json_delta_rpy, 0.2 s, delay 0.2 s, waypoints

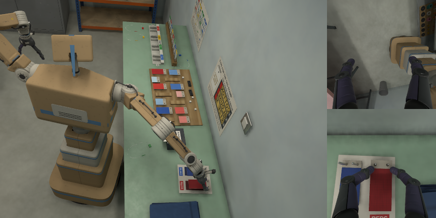R -230 -821 53, 5 -49 -87, -98 -18 4, 37, tips 0 -25 146, 0 28 147. L 288 413 235, 0 0 -100, 0 -100 0, 126, tips 0 75 146, 0 -74 147. Base. Camera -915 -454 1528, 62 -2 -79, 16 -98 15

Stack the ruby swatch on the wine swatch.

{"right": {"position": {"x": 0.1, "y": -0.7, "z": -10.4}, "rotation": {"roll": 0.0, "pitch": 0.1, "yaw": 0.0}, "grip": 0.18, "thumb": {"thumb_x": 0.0, "thumb_y": 27.5, "thumb_z": -11.6}, "index": {"index_x": 0.0, "index_y": -41.3, "index_z": -20.1}}, "left": {"position": {"x": -0.3, "y": -0.3, "z": 0.2}}, "base": {"forward": -0.4, "left": -0.1, "turn_left": 0.0}}
